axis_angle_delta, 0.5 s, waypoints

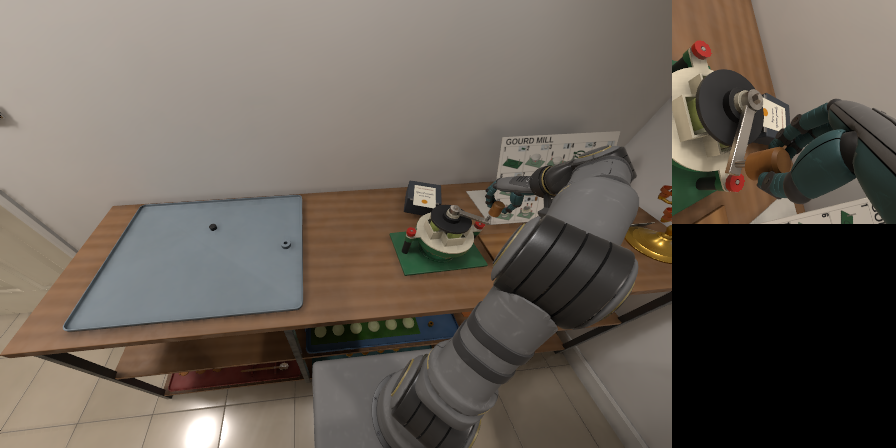R 431 -303 240, 14 -21 -97, 87 50 2, 20, tips 13 23 104, 20 55 106, 5 55 104. Base. Head -6 47. Camera 19 150 662, 68 -7 -73, -10 -99 0

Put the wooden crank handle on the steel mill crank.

position: 0.1 0.2 0.0; rotation: 0.26 -0.04 -0.96 0.1; gripper: 0.5; thumb: 0.2 0.9 -0.2; index: -0.1 -0.7 -0.2; middle: 0.0 -0.2 -0.1
head: -0.1 0.0
